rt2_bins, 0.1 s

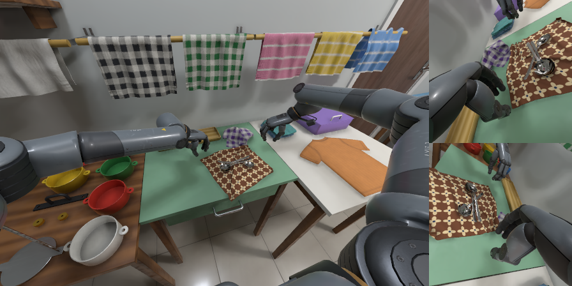R 585 -452 879, 2 6 -100, 49 87 7, 30, tips 16 24 124, 26 70 125, 6 70 124, -13 40 67. L 623 -110 855, 3 -5 -100, -49 87 -6, 31, tips 17 -23 124, 26 -70 125, 6 -70 125, -13 -40 66. Base. Head -17 40. Camera 132 -26 1319, 73 -23 -64, -30 -95 0

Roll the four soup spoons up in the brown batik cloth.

0 127 134 128 127 128 119 154 128 126 128 128 130 128 128 130 128 128 128 128 128 128 128 128 128 128 175 128 128 128 128 128 128 128 128 128 128 128 128 128 128 128 128 128
